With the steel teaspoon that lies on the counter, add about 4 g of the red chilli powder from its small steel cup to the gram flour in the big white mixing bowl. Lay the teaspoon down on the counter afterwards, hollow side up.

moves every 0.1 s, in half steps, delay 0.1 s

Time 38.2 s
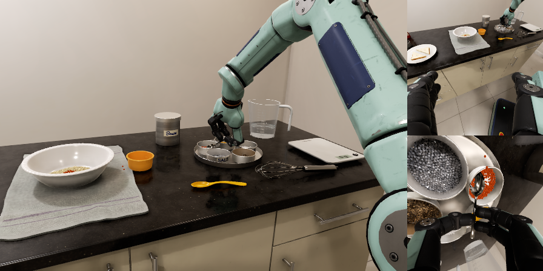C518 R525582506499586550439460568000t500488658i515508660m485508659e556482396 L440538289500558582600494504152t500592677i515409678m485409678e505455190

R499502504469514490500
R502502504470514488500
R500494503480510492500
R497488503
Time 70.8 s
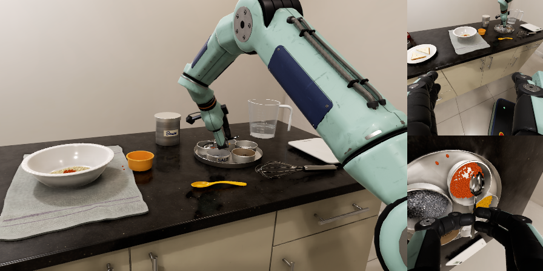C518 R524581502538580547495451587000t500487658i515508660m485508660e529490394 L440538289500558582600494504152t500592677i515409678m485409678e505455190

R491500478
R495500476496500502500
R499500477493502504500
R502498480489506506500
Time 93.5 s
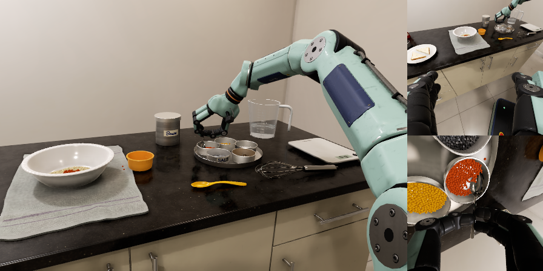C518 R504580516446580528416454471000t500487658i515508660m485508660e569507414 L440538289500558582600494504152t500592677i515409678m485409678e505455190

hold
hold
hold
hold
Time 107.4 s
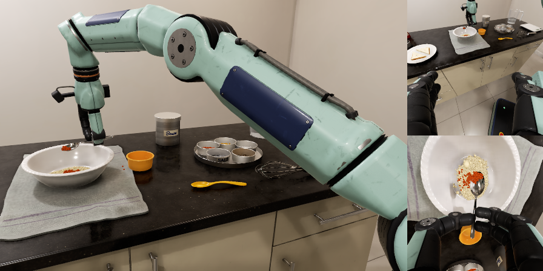C518 R430567451497598521452481586000t500488659i515508660m485508660e501502381 L440538289500558582600494504152t500592677i515409678m485409678e505455190

hold
hold
hold
hold
hold
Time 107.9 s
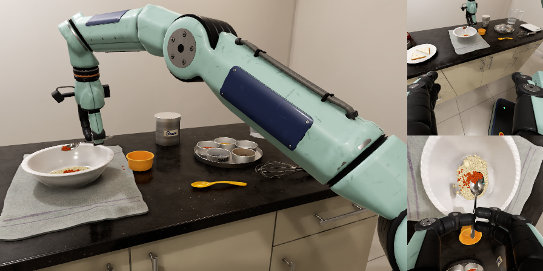C518 R430567451497598521452481586000t500488659i515508660m485509660e501502381 L440538289500558582600494504152t500592677i515409678m485409678e505455190

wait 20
R499496499507500496500
R497492497515498490500
R494490495521496484500
R494490495526494481500
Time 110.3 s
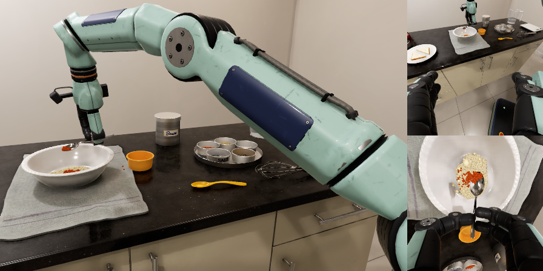C518 R430566451500597526451478584000t500488659i515508660m485509660e500501378 L440538290500558581600494504152t500592677i515409678m485409678e505455190

R491490495529492478500
R490488493530492476500
R490488493530492476500
R490490493528490477500
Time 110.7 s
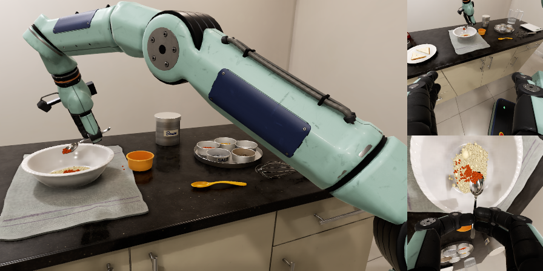C518 R429563450512589544443470576000t500488659i515508660m485509660e494501370 L440538289500558581600494504152t500592677i515409678m485409678e505455190

R490490493528488477500
R488492492528488477500
R487492490528488477500
R486492492526486475500
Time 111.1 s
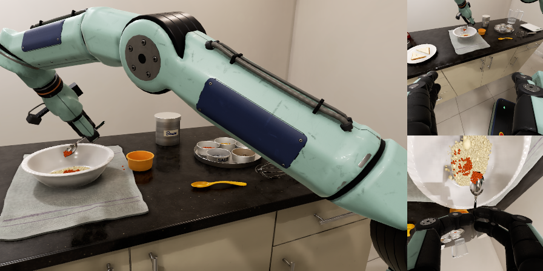C518 R427561450522575562432466565000t500488659i515508660m485509660e488503361 L440538289500558581600494504152t500592677i515409678m485409678e505455190

R487494490526486475500
R487496490526486475500
R484496491525484474500
R484498491522484474500
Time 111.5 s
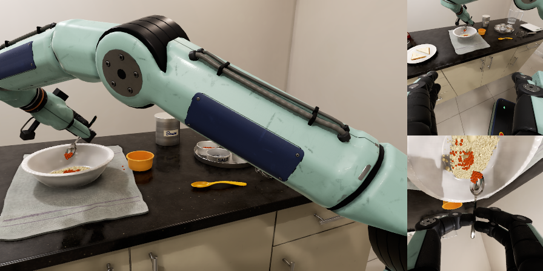C518 R424559448526557577420469551000t500488659i515508660m485509660e483506352 L440538289500558581600494504152t500592677i515409678m485409678e505455190

R486498492522484474500
R487500490520484475500
R490500493512490484500
R500498500504496496500
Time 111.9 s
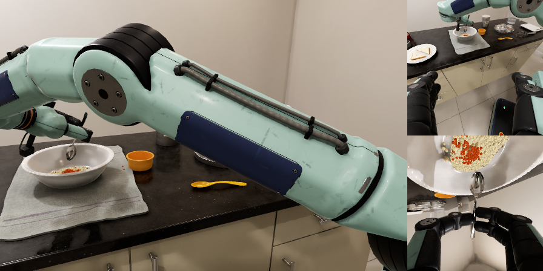C518 R421558447526539588409478536000t500488659i515508660m485509660e479509345 L440538289500558581600494504152t500592677i515409678m485409678e505455190

R520492514496498504500e520464514
R540484527490498510500e537436521
R561472543482496516500e555412524
R572468554475496518500e570406533
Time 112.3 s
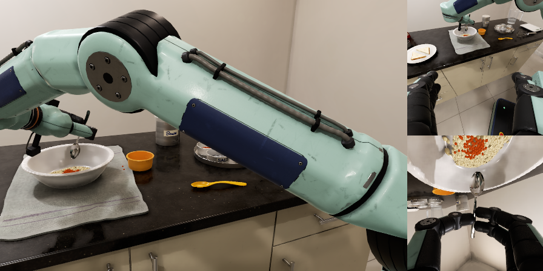C518 R424557449523541588409478534000t500488659i515508660m485509660e482503346 L440538289500558582600494504152t500592677i515409678m485409678e505455190

R580468561472494518500
R581474565469494515500
R581486565465494514500
R580496567464492512500
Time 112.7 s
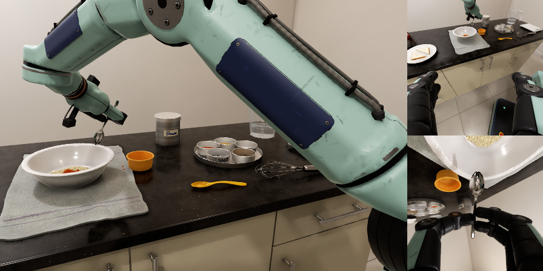C518 R440551461514559580410473535000t500488658i515508660m485509660e499484355 L440538289500558582600494504152t500592677i515409678m485409678e505455190

R576504568464490510500
R571508567463490507500
R568510564463488501500
R566510562465486500500
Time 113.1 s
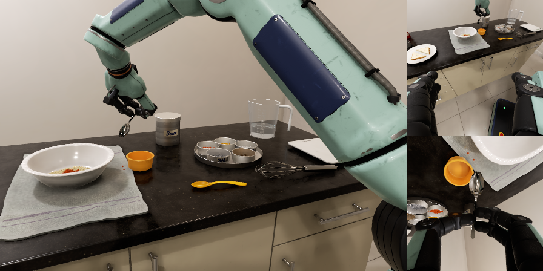C518 R456552475505578562410477536000t500488658i515508660m485509660e516479372 L440538289500558582600494504152t500592677i515409678m485409678e505455190

R558512558466486498500
R554512554469488498500
R553514552474482498500
R558516555482474502500
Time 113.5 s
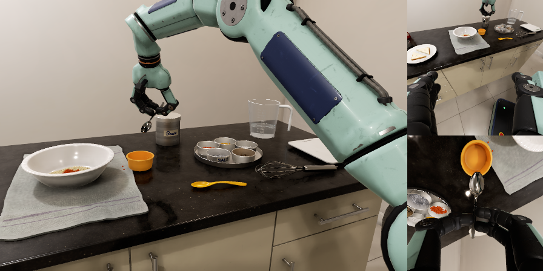C518 R470555488501592540406488531000t500488658i515508660m485509660e524491391 L440538289500558582600494504152t500592677i515409678m485409678e505455190

R560516553490468507500
R555516546498466514500
R551514539503466517500
R548514537505466518500
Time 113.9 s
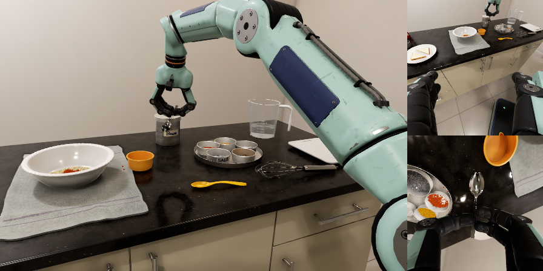C518 R480558497490594533402485513000t500488658i515508660m485509660e533493398 L440538290500558582600494504152t500592677i515409678m485409678e505455190

R546514535505466521500
R545518537505468521500
R546520535503468520500
R545528534502466518500
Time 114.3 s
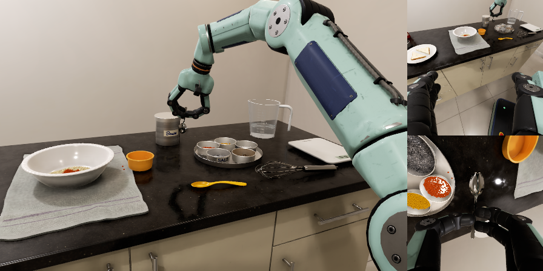C518 R490561505469590531405471489000t500488658i515508660m485509660e548492403 L440538289500558582600494504152t500592677i515409678m485409678e505455190

R545536534501468520500
R543540533501468520500
R538542527501474517500
R526542519500482511500
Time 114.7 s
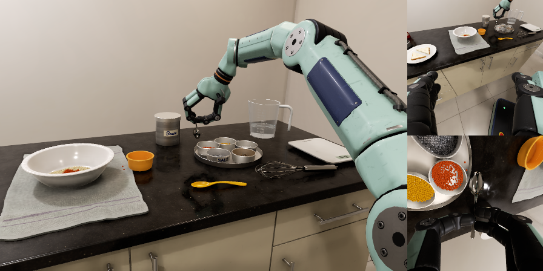C518 R498568512451584522415459467000t500488658i515508660m485509660e559504412 L440538289500558582600494504152t500592677i515409678m485409678e505455190

R513540510502490507500
R503536503
R500530500
R499524499
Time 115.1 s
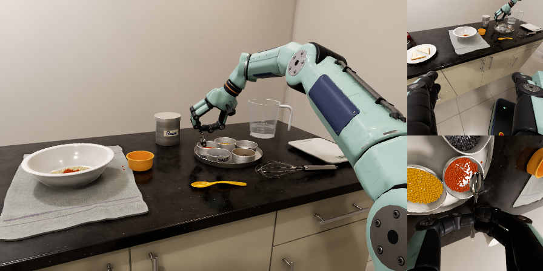C518 R502577515445581518421455459000t500488658i515508660m485509660e562513416 L440538289500558582600494504152t500592677i515409678m485409678e505455190

R500520500
R500514500499500499500
R501506501
hold
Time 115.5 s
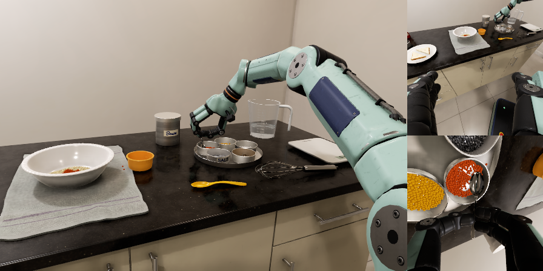C518 R502581515445582518421455459000t500488658i515508660m485509660e562515417 L440538289500558582600494504152t500592677i515409678m485409678e505455190

hold
hold
hold
hold
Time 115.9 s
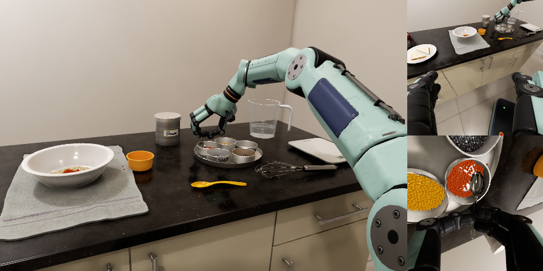C518 R502581515445582517420455459000t500488658i515508660m485509660e562515417 L440538289500558582600494504152t500592677i515409678m485409678e505455190

hold
Rt500503498m500497499
hold
hold
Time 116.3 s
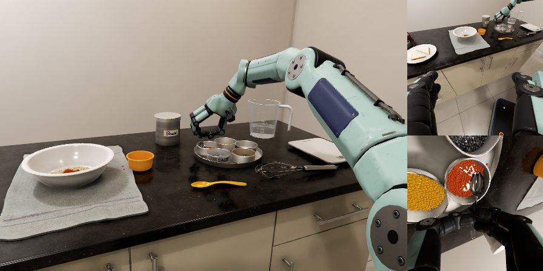C518 R502581515445582517420455459000t500488658i515508660m485509660e562515417 L440538289500558582600494504152t500592677i515409678m485409678e505455190

hold
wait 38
R504500498
R508500497
R517500497
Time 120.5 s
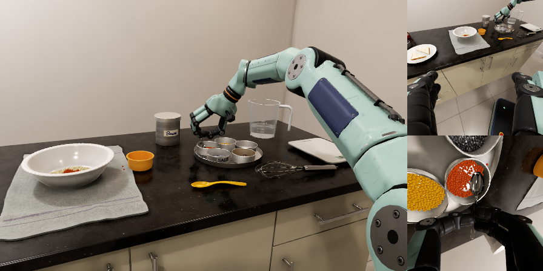C518 R502581515445582517420455459000t500488658i515508660m485508660e563515417 L440538289500558582600494504152t500592677i515409678m485409678e505455190

R523500496
R527500501
R526500502
R523498505501502496500
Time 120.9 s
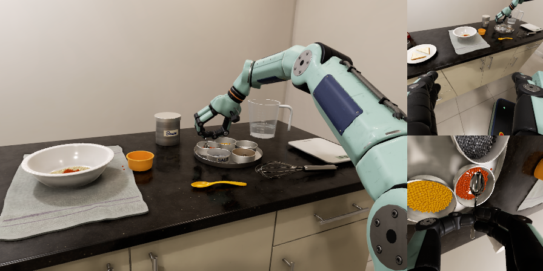C518 R507581514445582518420455460000t500488658i515508660m485508660e566513416 L440538289500558582600494504152t500592677i515409678m485409678e505455190

R521498506503506491500
R514498505502510483500
R507496504503512476500
R500496503505514472500t500502499
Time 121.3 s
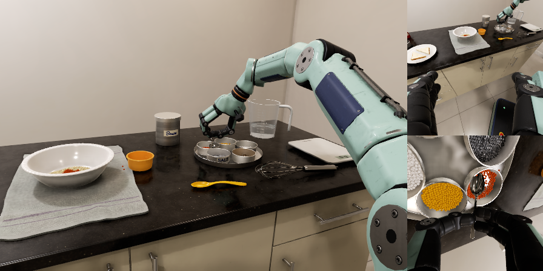C518 R511581515451585521416461462000t500488658i515508660m485508660e565510415 L440538289500558582600494504152t500592677i515409678m485409678e505455190

R499496501506518467500
R497496500506518467500
R496496499506518467500
R497492500506518467500
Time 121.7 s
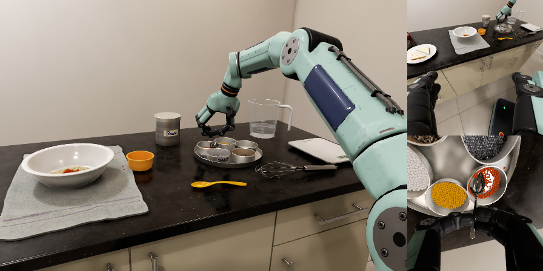C518 R512581516476593529405484473000t500488659i515508660m485508660e553504411 L440538289500558581600494505152t500592677i515409678m485409678e505455190

R494486500506518467500
R494480500505516469500
R493476499503516473500
R494474500502516480500
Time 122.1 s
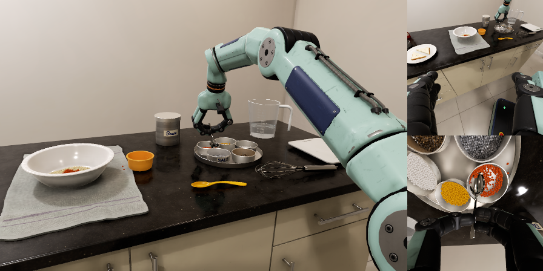C518 R512578516498594534402504483000t500488659i515508660m485508660e543505409 L440538289500558581600494505152t500592677i515409678m485409678e505455190

R497478500498518490500
R506488497493522502500
R514498497490528510500
R522502494492532514500
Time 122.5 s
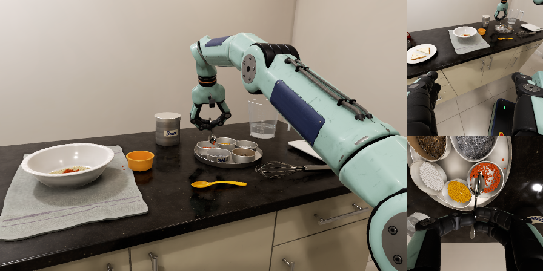C518 R512574516509594532401511497000t500488659i515508660m485508660e536513411 L440538289500558581600494504152t500592677i515409678m485409678e505455190

R521504489492532517500
R521500489492532517500
R518502495492532517500
R516504501495532517500
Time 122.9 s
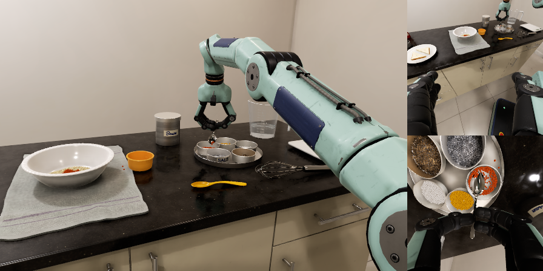C518 R516574514504597524403498523000t500488659i515508660m485508660e541518414 L440538289500558582600494504152t500592677i515409678m485409678e505455190

R514504502496532519500
R513498501499532518500
R513498498499532518500
R505488489498532517500
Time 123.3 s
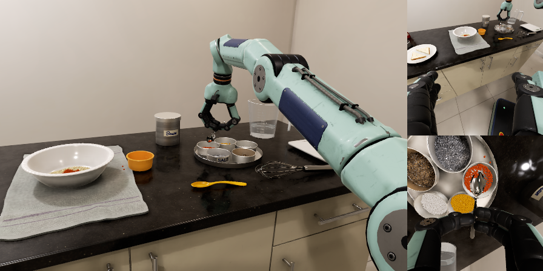C518 R519575515498598522410488542000t500488659i515508660m485508660e544516414 L440538289500558582600494504152t500592677i515409678m485409678e505455190

R495476479496530516500
R481466471495524511500
R471464467495518509500
R462466467493512507500
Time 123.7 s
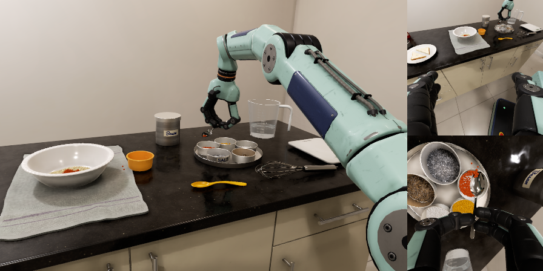C518 R518571511491597521423480561000t500488659i515508660m485508660e547506411 L440538289500558582600494504152t500592677i515409678m485409678e505455190

R459468467495508506500
R455474466493508504500
R452476466494508503500
R448482465494506503500
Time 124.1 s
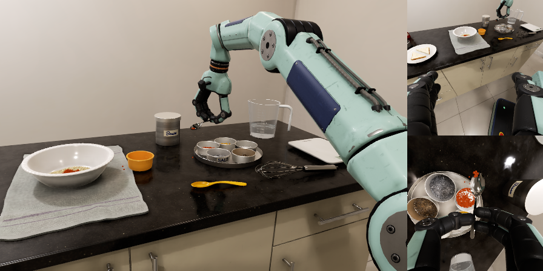C518 R509564504488598518429479568000t500488659i515508660m485508660e544500407 L440538289500558581600494504152t500592677i515409678m485409678e505455190

R445488462494506503500
R444494461494506503500
R441496461494506503500
R439500459493508502500
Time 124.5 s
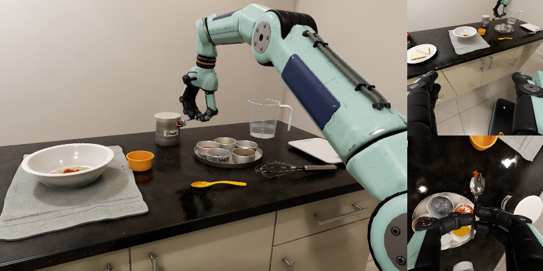C518 R498561496487598515433480572000t500488659i515508660m485508660e540497403 L440538289500558581600494504152t500592677i515409678m485409678e505455190

R438502458493508502500
R436502457493506502500
R435502455494506503500
R433502454494508503500
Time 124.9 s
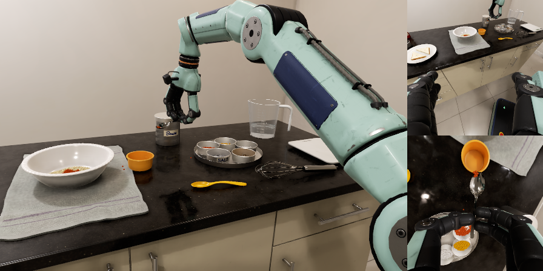C518 R484561487487599511437483576000t500488659i515508660m485508660e534496400 L440538289500558581600494504152t500592677i515409678m485409678e505455190

R431502454493508502500
R429504453493508502500
R425504451492508503500
R425502449493508504500
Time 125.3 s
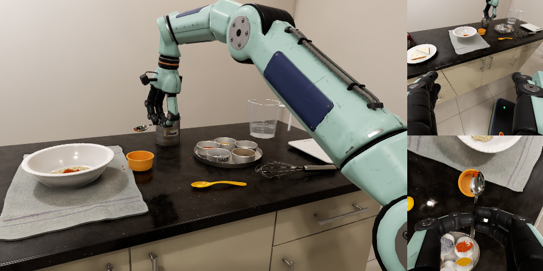C518 R470562477486599507442486580000t500488659i515508660m485508660e527496397 L440538289500558581600494504152t500592677i515409678m485409678e505455190

R423504447494508503500
R423504447499508499500
R421508447501508496500
R422508449507508493500
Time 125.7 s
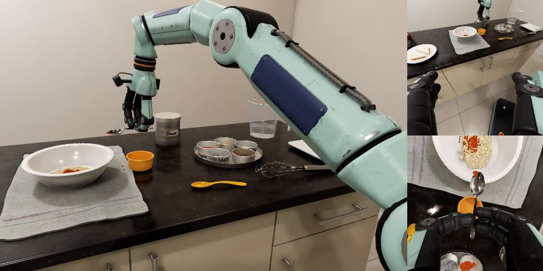C518 R454563466485599505447488584000t500488659i515508660m485508660e518498393 L440538289500558581600494504152t500592677i515409678m485409678e505455190

R426510450512506490500
R431508454514504488500
R439510459514504488500
R452510469511504491500
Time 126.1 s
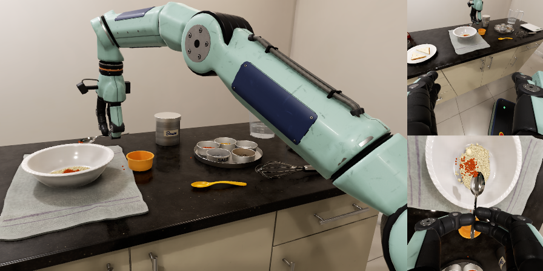C518 R438565456492599512451486586000t500488659i515508660m485508660e506501385 L440538289500558581600494504152t500592677i515409678m485409678e505455190

R467506477508502494500
R481502488504502496500
hold
R500500500500500500500
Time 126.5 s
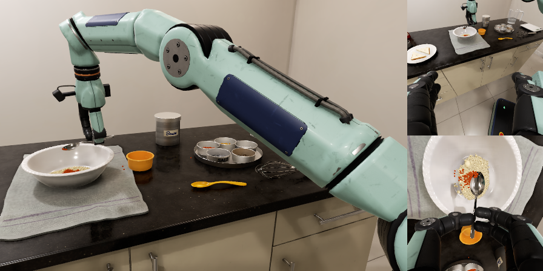C518 R430566451498598519452483586000t500488659i515508660m485508660e499506381 L440538289500558582600494504152t500592677i515409678m485409678e505455190

hold
hold
hold
hold
